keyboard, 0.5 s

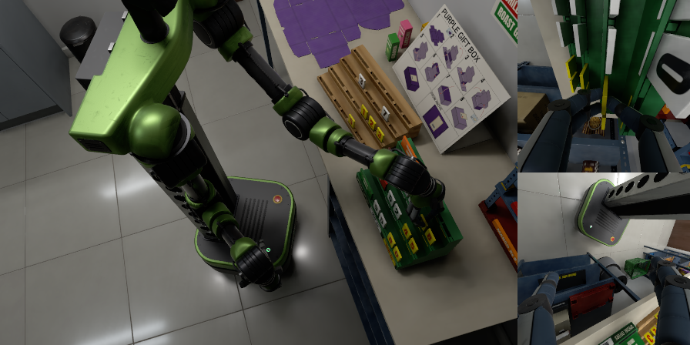R -162 1285 312, -8 87 49, -37 -48 79, 126, tips 0 -75 146, 12 74 147, -12 74 147. L 302 1178 400, 5 96 -28, 97 1 23, 1, tips 0 10 145, 12 -8 146, -12 -7 146. Base. Camera 2210, -13 89 44, 99 15 0

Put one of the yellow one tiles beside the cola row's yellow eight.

L> a2 r22 w2 z6 thumb 0 13 5 index 0 -12 4 middle 0 -14 5
